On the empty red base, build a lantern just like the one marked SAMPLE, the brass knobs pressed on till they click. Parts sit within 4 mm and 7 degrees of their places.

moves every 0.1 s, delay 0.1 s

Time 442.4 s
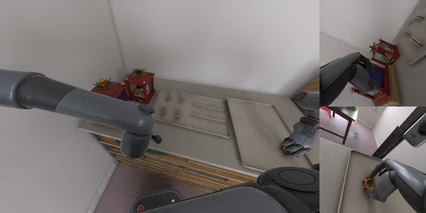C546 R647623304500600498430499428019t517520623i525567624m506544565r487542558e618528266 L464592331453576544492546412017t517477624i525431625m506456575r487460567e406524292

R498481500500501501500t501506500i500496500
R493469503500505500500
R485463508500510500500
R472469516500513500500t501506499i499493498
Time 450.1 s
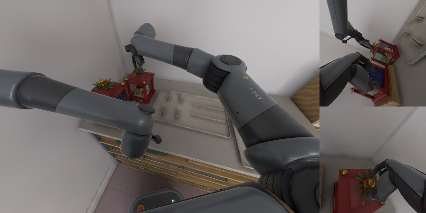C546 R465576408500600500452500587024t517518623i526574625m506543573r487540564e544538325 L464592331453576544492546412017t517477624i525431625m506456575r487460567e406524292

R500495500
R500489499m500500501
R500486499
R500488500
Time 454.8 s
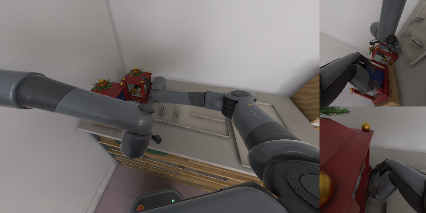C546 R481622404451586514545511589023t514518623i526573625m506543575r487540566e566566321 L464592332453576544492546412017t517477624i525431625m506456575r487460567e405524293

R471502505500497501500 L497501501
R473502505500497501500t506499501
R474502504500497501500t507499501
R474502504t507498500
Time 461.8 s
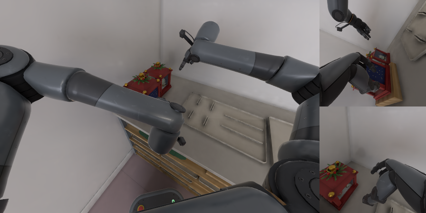C546 R533567404464591518546500589046t517503624i527589625m506543575r487540566e600537304 L496592337467576555468546417017t517477624i525431625m506456575r487460567e424526301

R521500496500503500500 L513500500500503499500 B500500513
R519500496500503500500 L512500500500504499500 B500500511
R516500496500503500500 L510500500500503500500 B500500509
R513500496500502500500 L508500499500502500500 B500500506
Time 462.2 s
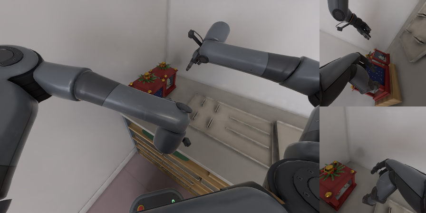C546 R543567402465592520550500586046t517503624i527589625m506543575r487540566e604535299 L502592337470577557464546419017t517477624i525431625m506456575r487460567e427526302

R511500496500502500500 L507500499500502500500e503503501 B500500504
R509500497 L506500500e503503501
R507499498 L504500500500501500500e502502501
R505499499500501500500 L503500499
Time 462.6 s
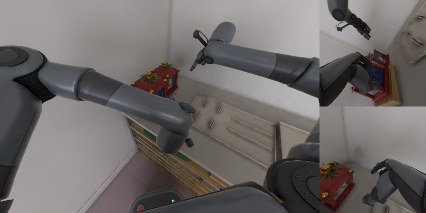C546 R548566400466591521553500585046t517503624i527589625m506543575r487540566e607534296 L505592337471577557462546420017t517477624i525431625m506456575r487460567e429526302

R503500499 L502500499500501500500
hold
hold
R494497506500497498500i500497500
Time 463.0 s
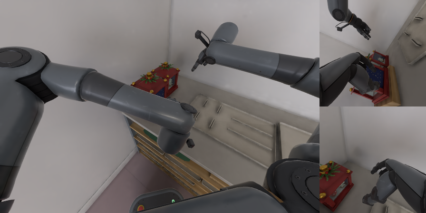C546 R549567400466591522553500585046t517503624i527589625m506543575r487540566e607534295 L506592337472577558461546420017t517477624i525431625m506456575r487460567e430527302

R488494513499493495500t500506500i499492500
R482493519498490492500t500510500i499487500
R478493522498489491500t500510500i499487500
R477494524499488491500t500509500i499488500
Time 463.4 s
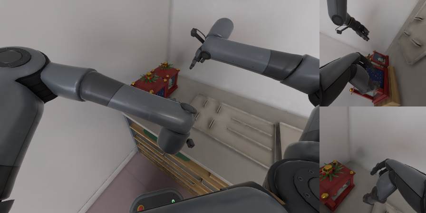C546 R545565405470594517545498589038t517508624i527581625m506543575r487540566e602535301 L506592337472577558461546420017t517477624i525431625m506456575r487460567e429527303

R475495526499488491500t500508500i499489500
R474497527499488491500t500507500i499489500
R472499528499488491500t500508500i500495500
R472500529499488491500t500510500i500495500 L499500500
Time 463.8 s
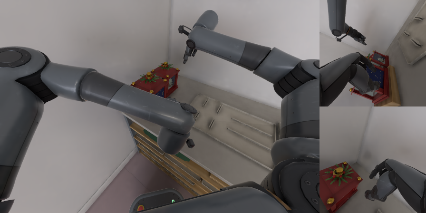C546 R534563416481598510528495596021t517518624i525567625m506543575r487540566e589536313 L506592337472577558461546420017t517477624i525431625m506456575r487460567e429527303

R472502529499488491500i500499500e453496521
R474509527499489492500t500503499i499494499m500500499
R479517523499490492500t500501500i500499500m500501500
R487522514500493494500t500501500 L501500500
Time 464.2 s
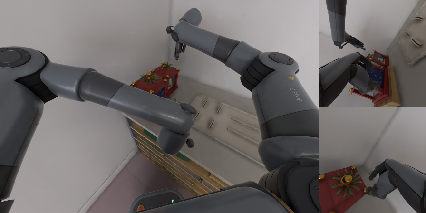C546 R523564428493600505510496599009t517527624i525562625m506543575r487540566e569536322 L506592337472577558461546420017t517477624i525431625m506456575r487460567e430527302

R495521507501496497500t500505499i500498499m500500499r500500499 L501500500
R500513502t500502500i500501500m500499500r500500501
R501504500t500502500i500499500
R500500500500500500500t500504499i499496499m500500498r500501499
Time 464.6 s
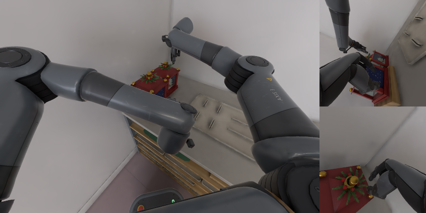C546 R520572432499600504502496600006t517530623i525560624m506544574r487540566e561539324 L506592337472577558461546420017t517477624i525431625m506456575r487460567e429527302

Rt500506499m500500497r500500497
Rt500501500i500502500m500500501r500501500
R499499500t500498501m500500502r500500502
Rr500500502
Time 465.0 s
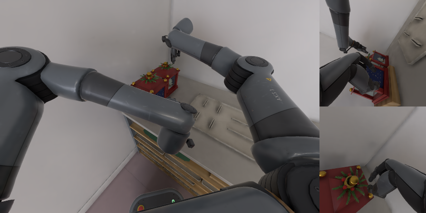C546 R520573432499600504502496600000t517534623i524557623m506543573r487540565e561539325 L506592337472577558461546420017t517477624i525431625m506456575r487460567e430527302

Ri500502501
R500500499
hold
R501503499
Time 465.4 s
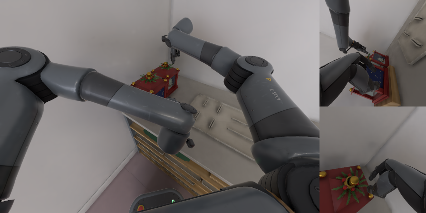C546 R519572432499600504502496600006t517531624i525562625m506544575r487540567e561539325 L506592337472577558461546420017t517477624i525431625m506456575r487460567e430527302

R501508498
R500512498
R500513499500501500500
R501509500
